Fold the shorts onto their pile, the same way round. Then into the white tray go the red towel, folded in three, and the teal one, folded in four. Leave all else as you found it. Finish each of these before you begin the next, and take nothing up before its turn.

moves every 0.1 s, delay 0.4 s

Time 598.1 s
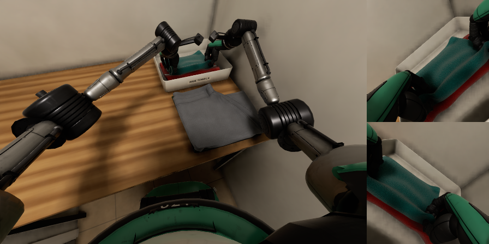C559 R534593397493600499463498593005t517545619i520565624m504566624r487565622l473567609e566567297 L490593382507600503516502401006t517458620i521437624m504436624r488437622l472435609e436554292 E493549

Rt499498501i500495499m501497499r500498500l500498500 Lt499502501m500501500r500502499l500502500
Rt499497501i500496499 Lt499502501i500503500
Rt499497501m500499499 Lt499502501i500502500
Rt499497501i500498499m500499500r500499500l500499500 Lt499502501i500501500r500501500
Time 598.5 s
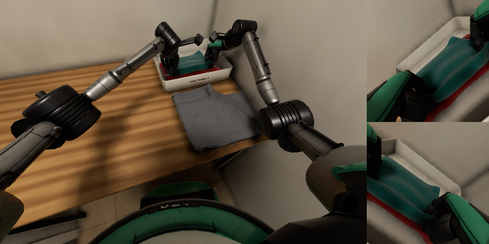C559 R534593396493600499463499593006t517543620i520564625m504565625r487561622l472563609e566567296 L490593382507600503516502401007t517460622i521438625m504437624r488441622l472439609e435554292 E493549

Rt499498501i500499500 Lm500501500r500502500l500501500
Rt500498501
Rm500501500
Rt500499500
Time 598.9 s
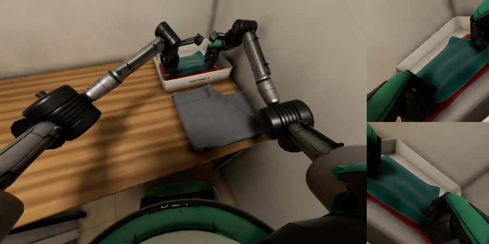C559 R534593396493600499463499593010t516538622i521563625m504563625r487559622l472561609e566567296 L490593382507600503516502401011t516465624i521440625m504438625r488442621l472441609e435554292 E493549

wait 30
R500499500t500502500m500499500 Lt499500500
R500498500t500507499i500497499m500498500 Lt500498500i500503500m500502500r500498500l500498500
R500498500t501512496i500494498m500496499 L501499500t500497499i500501499m500500501r500499500l501500500
R500498500t501515495i500492498m500496499 Lt501490497i500505498m500502499r500501500
Ri500492498m500496499r500499500l500499500 L500499499t501484495i500508498m500504499l500502500
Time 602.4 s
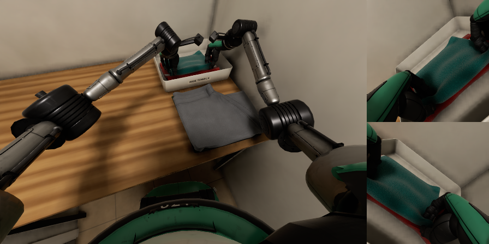C559 R534593396493600499463499593015t516533624i521562625m504564625r487558622l472560609e566567296 L490593382506600503516502401013t515466624i521440625m504438625r488444622l472442609e435554292 E493549

R500498500501501500500 L500499499t501484494i500509497m500504498
Lt501486495
Rt501512496i500492498 Lt501486495r500501500
hold
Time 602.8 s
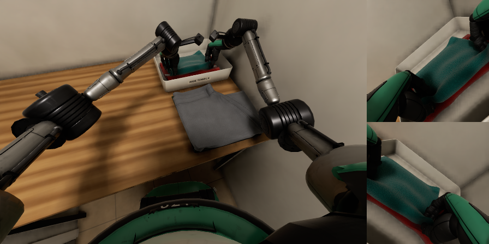C559 R534592396493600499463499593008t516539623i521561625m504562625r487558622l472560609e566567297 L491592382506600503516502401008t516463623i521441625m504439625r488444622l473442609e436554292 E493549

Ri499491497m500495498r500499500l500499500
Ri499491497
Rr500499500
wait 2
L500499500
R500498499499499500500 L500498499
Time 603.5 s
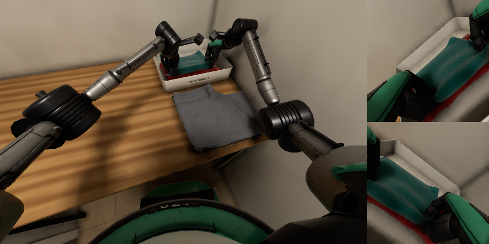C559 R534592397493600500464498593007t516539623i521561625m504562625r487556622l472558609e567567296 L491592382507600503516502401006t516461623i521441625m504439625r487445622l472443609e435554292 E493549

R501497499 L500497498
R501496498499500499500 L500496498499500500500
R501496497499500499500 L500496498
R501496497 L501495497499500499500
R502497497 L501496497
R502497497499500499500 L501496496
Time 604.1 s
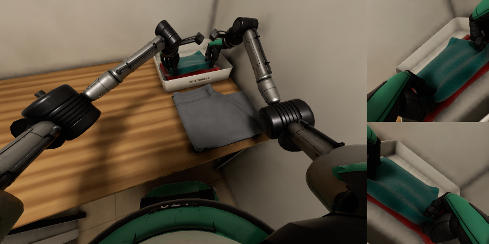C559 R534592396493600498463499593007t516539623i521561625m504562625r487556622l472558609e567567297 L491592382506600503516502401006t516461623i521441625m504439625r487445622l472443609e435554292 E493549

R501497496 L501497496499500500500e497496501
R501496496499500500500 L501497496
R502497495 L502497496
R502498495499500500500 L502498495
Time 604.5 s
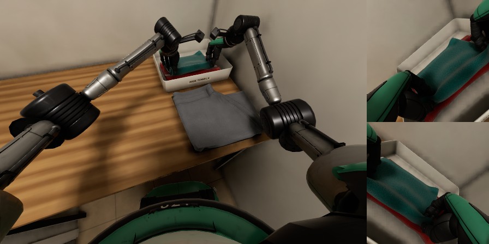C559 R535590395494600497463500593007t516539623i521561625m504561625r487556622l472558609e567567297 L491590381507600501516500401006t516461623i521441625m504440625r487445622l472443609e435554292 E493549

R501499495 L502498495499500500500
R501498496 L501498496
R501499497 L501498497
R501499498
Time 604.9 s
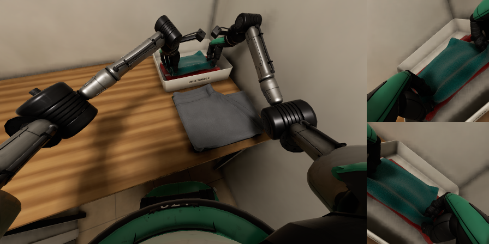C559 R536589393494600496463501593007t516539623i521561625m504561625r487556622l472558609e568567296 L492589379507600501516499401006t516461623i521441625m504440625r487445622l472443609e434553292 E493549

R500499498 L500500499
L500500499
hold
hold
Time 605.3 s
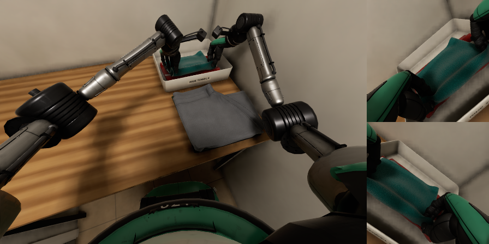C559 R536589392494600496463502593007t516539623i521561625m504561625r487556622l472558609e569568295 L492589377507600500516498401006t516461623i521441625m504440625r487445622l472443609e434553292 E493549

R500498500t501516494i500489496m500494498 L500498500t501483494i499511497m500505499
R500497501t503524489i500484494m501492497 L500496500t502475488i499515494m501507497
R499495502t503525488 L500494501t503474488i499516494
R499493502501500500500i499484494m500491497l500499500 L499493502501500500500t503474487i499517494m500508497r500501500l500501500
R499491502502500500500 L499492502
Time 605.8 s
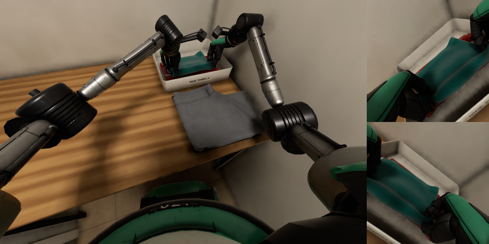C559 R536589392494600496463502593007t516539623i521561625m504561625r487556622l472558609e569568295 L492589377507600500516498401006t516461623i521441625m504440625r487445622l472443609e433553292 E493549

R499490502t502525488r500499500 L499491502501500500500t502474487m500508497r500501500
R499490502501500501500i499483494m501491496 L499490502501500500500t502473487i498517493r500502500l500501500
R499491502501500501500 L499490502502500501500m501508497
R499490502r500499500l500499500 L499490502l500501500
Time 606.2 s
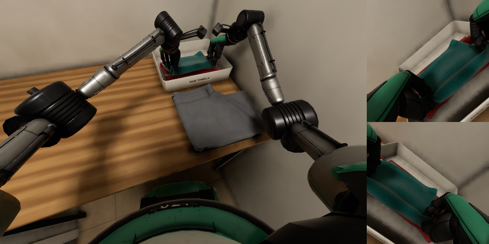C559 R536586392494600496463501593005t516541623i521561625m504561625r487556622l472558609e569567296 L492586378507600500516499401004t516460623i522441625m504441625r487445622l472443609e434552292 E493549

R499490502501500500500 L499490502501500500500
R499490502502500500500m500490496 L499490502501500500500t502472487i498518493
R499490502 L499490502501500500500
R500490502501500501500i499482493 L500490502501500500500
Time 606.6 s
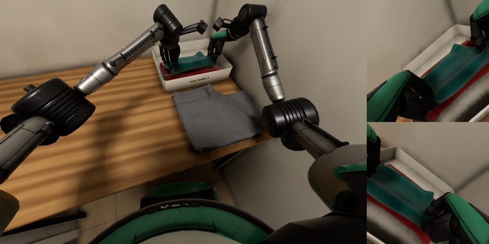C559 R535583394493600498463499593005t516541623i521561625m504561625r487555622l472557609e568566297 L491582379506600503516502401004t517460623i522442626m504441625r487447622l472444609e433551293 E493549

R500490502501500501500 L500490502501500500500t502472486m500509496r500501500l500501500
R499490502 L499490502502500500500
R499490502501500500500 L499490502
R499490502502500500500 L499490502501500501500
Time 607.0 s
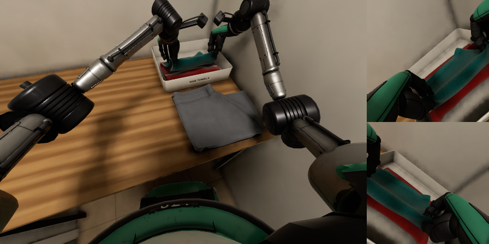C559 R535578395493600500464497593005t516541623i521561625m503561625r487554622l472556609e568564298 L491578380506600504516503401004t517460624i523442626m505441625r487447622l472445609e434549293 E493549

R499490502 L499490502501500501500
R500490502501500501500 L499490502502500500500
R499490502501500501500 L499490502
R499490502 L499490502501500500500
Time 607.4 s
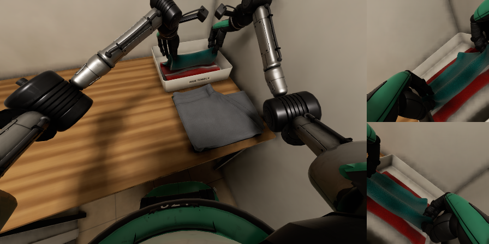C559 R535574396492600502464495593005t516541623i522560625m503561625r487554622l472556609e568562299 L491574381506600506517505401004t517460624i523441626m505441625r487447622l472446609e434548294 E493549

R499490502501500500500 L500490502
R500490501 L500490501501500500500
R500490501501500500500 L500490500
R500490500501500501500 L499490500501500501500
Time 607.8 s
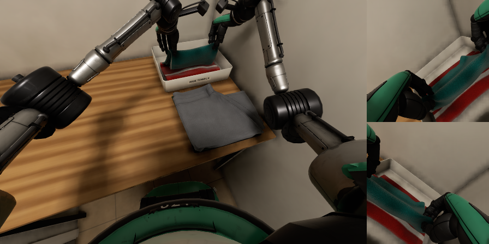C559 R534570397491600504464493593005t516541623i522560625m503561626r487554622l472556609e567561300 L490570382506600508516507402004t517460624i523441626m505441625r487447622l472446609e434546294 E493549

R500489500501500501500t503526488 L500489500
R500489500 L500489500501500500500
R500490499501500500500 L500490499
R500490499r500499500 L499490499
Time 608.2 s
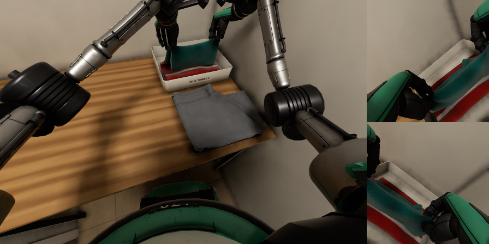C559 R534566398491599505464492593005t516541623i522560625m503561626r487554622l472556609e567559301 L490566383506599509516508402004t517460624i523441626m505441625r487447622l472446609e434544295 E493549

R500490499 L500490500
R500489499l500499500 L500490500501500500500
R500490499 L500490499e498493501
R500490500501501500500 L500489499
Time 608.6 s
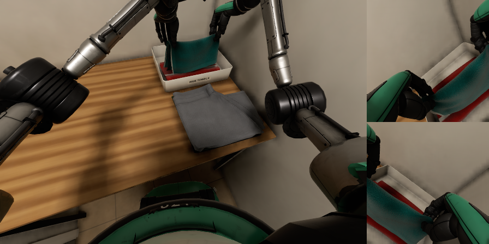C559 R534562398490599506464491593005t516541623i522561626m503561626r487554622l472556609e567557302 L490562383505599510516509402004t517460624i523441626m505441625r487447622l472446609e434542295 E493549

R500490499 L500489499
R501490499 L501491499
R501491499 L500492499
R500494499 L500494499
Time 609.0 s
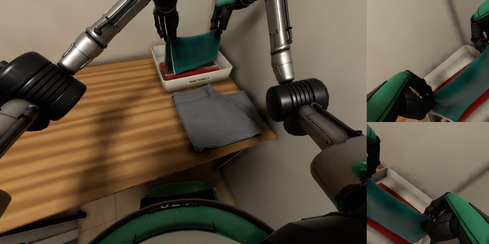C559 R534558398490599506464491593005t516541623i522561626m503561626r487553622l472555609e567555303 L490558383505599511516510402004t517460624i523441626m505441625r487447622l472446609e434540296 E493549

R500496499 L500495499
hold
hold
R500499500
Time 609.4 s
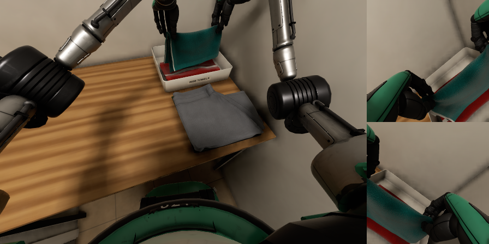C559 R534554397491599507465490593005t516541623i522561626m503561626r487553622l472555609e567554303 L490554383505599511516510402004t517460624i523441626m505441625r487447622l472446609e435538296 E493549

hold
hold
hold
hold
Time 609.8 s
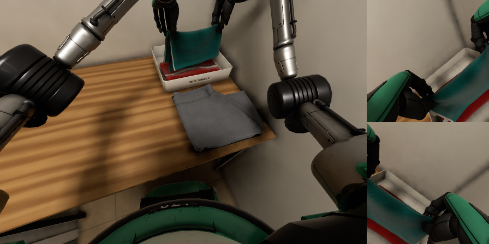C559 R534554397491599507465490593005t516541623i522561626m503561626r487553622l472555609e567553304 L490553383505599511516510402004t517460624i523441626m505441625r487447622l472446609e435537296 E493549

hold
hold
hold
hold
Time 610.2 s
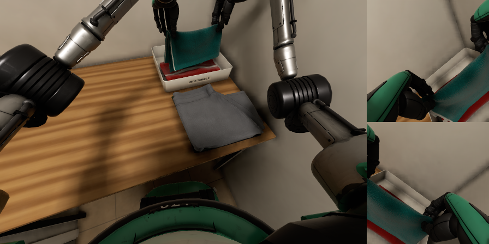C559 R534553397491599507465490593005t516541623i522561626m503561626r487553622l472555609e566553304 L490553383505599511516510402004t517460624i523441626m505441625r487447622l472446609e435537296 E493549

hold
hold
hold
hold
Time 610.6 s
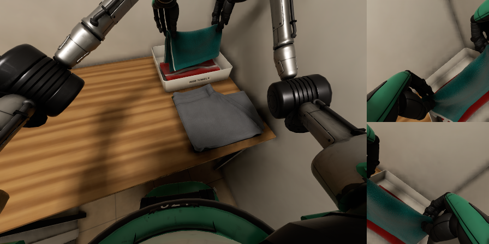C559 R534554397491599507465490593005t516541623i522561626m503561626r487553622l472555609e566553304 L490553383505599511516510402004t517460624i523441626m505441625r487447622l472446609e435537296 E493549

hold
hold
hold
hold
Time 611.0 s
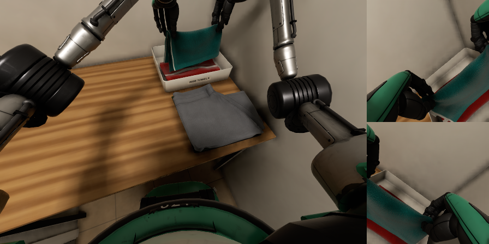C559 R534554397491599507465490593005t516541623i522561626m503561626r487553622l472555609e566553304 L490553383505599511516510402004t517460624i523441626m505441625r487447622l472446609e435537296 E493549

hold
hold
hold
R500499501 L499499501501500500500
R499499502501500501500 L499499502
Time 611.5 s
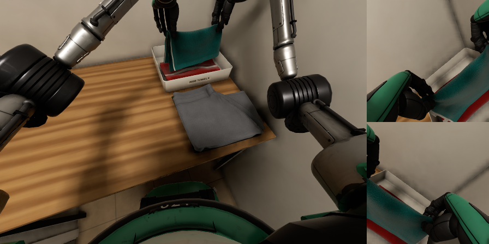C559 R534554397491599507465490593005t516541623i522561626m503561626r487553622l472555609e566553304 L490553383505599511516510402004t517460624i523441626m505441625r487447622l472446609e435537296 E493549

R498499504 L498499504501500501500
R498499506501500501500 L498499506
R497498507502500501500 L498499507502500500500
R497499508502500501500 L497499508503499500500
R496499509502500501500 L497499508503499500500
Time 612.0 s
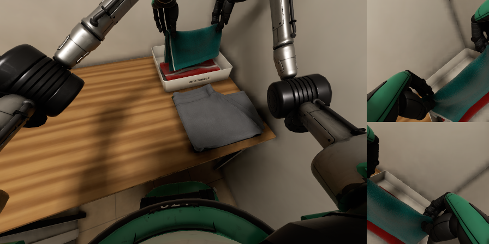C559 R534553398490599508465489593005t516541623i522561626m503561626r487553622l472555609e566553304 L490553384505599512516511402004t517460623i523441626m505441625r487447622l472446609e435537296 E493549

R497499509503500501500 L497498508503500500500
R497499508503500501500 L497499508502500501500
R497499508503500501500 L497499508502500501500
R497499508 L498499507503500500500
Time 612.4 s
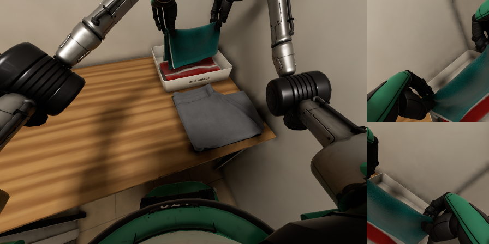C559 R533553402488599510465487593005t516541623i522561626m503561626r487553622l472555609e565551305 L489553387504599515517514402003t517460623i523441626m505441625r487447622l472446609e436537296 E493549

R497499508502500501500 L497500507503499500500
R497499508503500501500 L496500508503499501500
R497499509503500501500 L497499508503500501500
R497499509503501501500 L497499508503500500500
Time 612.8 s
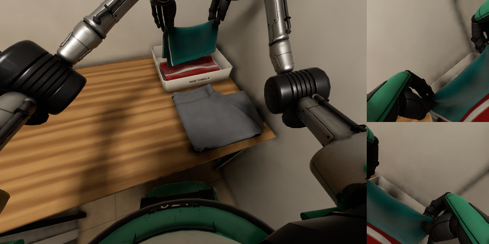C559 R531553406487598514465483592005t517542623i522561626m503561626r487553622l472555609e563550305 L488553391504598518517517403003t517459623i523441626m505441625r487447622l472446609e436536296 E493549

R497499508503501501500 L497500508503500500500
R497500508503500501500 L497500508503500501500
R497500508503500502500 L497500508503500501500
R497500508503500502500 L497500508504500500500
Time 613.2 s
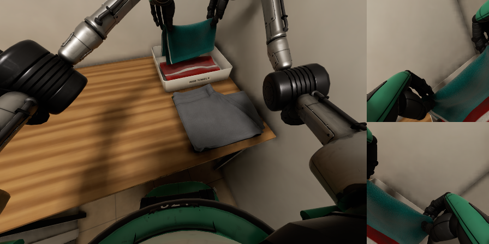C559 R530553410486598517465479591005t517542623i522561626m503562626r487553622l472555609e562548306 L486553395503597522517521404003t517459623i523441626m505441625r487447622l472446609e437536296 E493549

R497500508503500501500 L497500508504499500500
R497500509504500501500 L497501508503499501500
R497501509504501501500m501489495 L497501508503500501500
R497502509503501501500 L497501508504500501500
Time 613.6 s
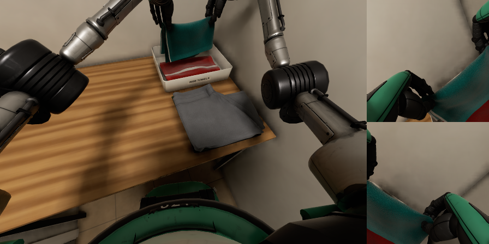C559 R529553413484596521466475591005t517542623i522562626m503562626r487553622l472555609e560547307 L485553399502596526517525405003t517459623i523441626m505441625r487447622l472446609e438536297 E493549

R497503508503500501500 L497502508504500501500
R497502508504500502500 L497503508504500501500
R497502508504500502500 L497503507504500500500
R497503508504501501500 L497502507504499500500
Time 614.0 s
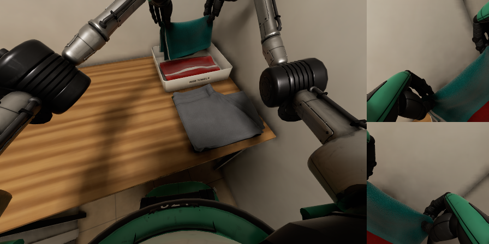C559 R527554418483595526467470590005t517542623i522562626m503562626r487553622l472555609e558546307 L484554402502595531518530406003t517459623i524441626m505441625r487447622l472446609e439536297 E493549

R497503507504501501500 L497503507504499501500
R498505506504500501500 L498503506504500501500
R499505505504500502500 L498504505504500501500
R498505505503500502500t502524488 L498504504504500501500
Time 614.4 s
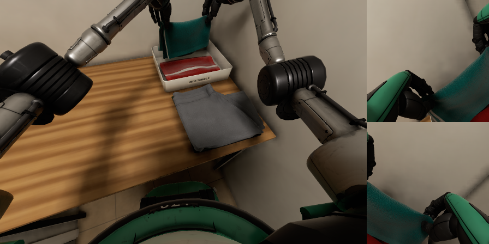C559 R526555422480593530468465588004t517542623i522562626m504562626r487553622l472555609e557545308 L482555406501593536518535408003t517459623i524441626m505441626r487447622l472446609e439537296 E493549

R498506504503500501500 L498506504504500500500
R499507503504500501500 L499506503503500500500i496520492
R500508502503501501500 L499507502503499501500
R500505502502501501500 L500504502
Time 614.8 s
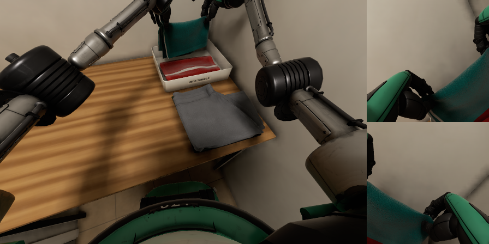C559 R525557425479591535469459586004t517543623i522562626m504562626r487553622l472555609e556545307 L481557409499591541518541410003t517459623i524441626m505441626r487447622l472446609e440538296 E493549

R499503501502500501500 L500503501502500500500
hold
Ri498480492
hold
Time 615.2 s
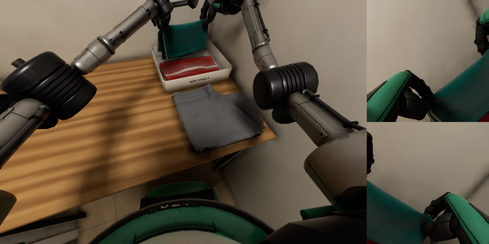C559 R525560426478589539470456585004t517543622i522562626m503562626r487553622l472555609e555548307 L481560411498589545518545412003t516458623i520440626m504441625r487448622l472446609e439540296 E493549

hold
hold
hold
hold
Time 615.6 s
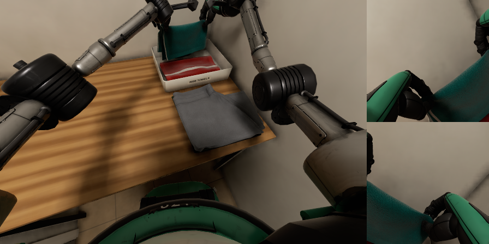C559 R524561426477589540470454584004t517543622i522562626m503562626r487553622l472555609e555549307 L481560411499589546518546413003t516458623i520440626m504441625r487448622l472446609e439541296 E493549

hold
hold
hold
hold
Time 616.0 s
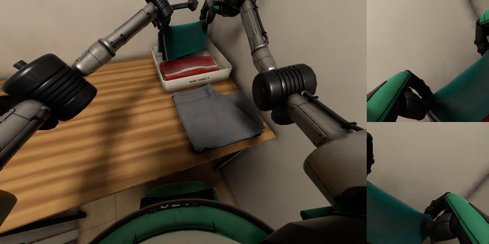C559 R524561426477589540470454584004t516543622i521562626m503562626r487553622l472555609e555549307 L481560411499589546518546413003t516458623i520440626m504441625r487448622l472446609e439541296 E493549

hold
hold
hold
hold
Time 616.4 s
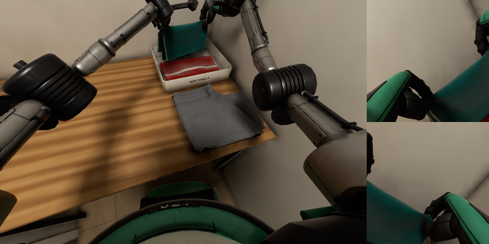C559 R524561426477589540470454584004t516543622i521562626m503562626r487553622l472555609e555549307 L481560411499589546518546413003t516458623i520440626m504441625r487448622l472446609e439541296 E493549

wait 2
R500499500 L499499501
R500499501501500500500 L498500503501500500500
R500500502 L498500504
R499500502502500501500 L498500505502500501500
R499500502502501501500 L498500506
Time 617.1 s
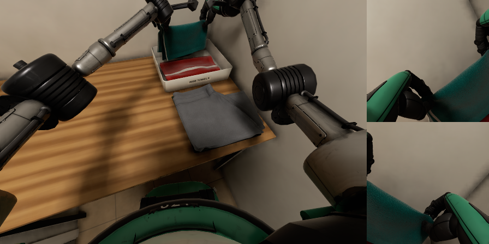C559 R524561426477589540470454584004t516543622i521562626m503562626r487553622l472555609e555549307 L481560411499589546518546413003t516458623i520440626m504441625r487448622l472446609e439541296 E493549

R499502502502501501500 L498501506502500500500
R499502502 L498501506502500500500
R500502502502500500500 L498502505
R500502501 L499502503
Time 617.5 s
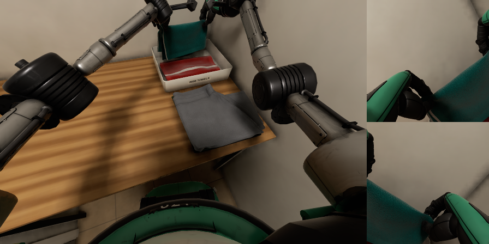C559 R524561427477588542471453583004t516543622i521562626m503562626r487553622l472555609e555548307 L480560413498588548517547414003t516458623i520440626m504441625r487448622l472446609e440540296 E493549

R500503500 L499502501501500500500
R500504500 L500503500
R499505500 L500505499
R499506499 L500506499
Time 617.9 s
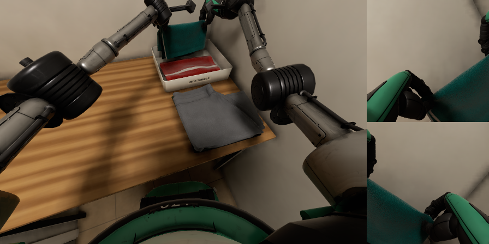C559 R524562429477587544472451582004t516543622i521562626m503562626r487553622l472555609e555549307 L479561416498587549517549414003t516458623i520440626m504441625r487448622l472446609e443540296 E493549

R500506499 L500506500
R501506500 L500504499
R501505500 L501502498
R500504499 L501501497
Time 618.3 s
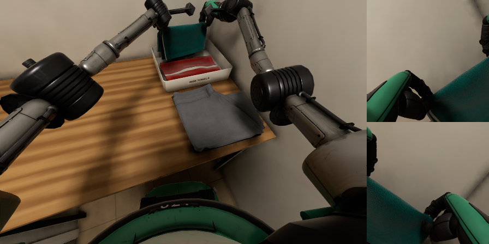C559 R524564429477587544472450582004t516543622i521562626m503562626r487553622l472555609e554549306 L479563416498587550517550415003t516458623i520440626m504441625r487448622l472446609e443540296 E493549

R500503498499500500500 L501501495
R500503498 L501501494499499500500e494500500
R500503498 L502500493
R500503498499500500500 L503500492499500500500
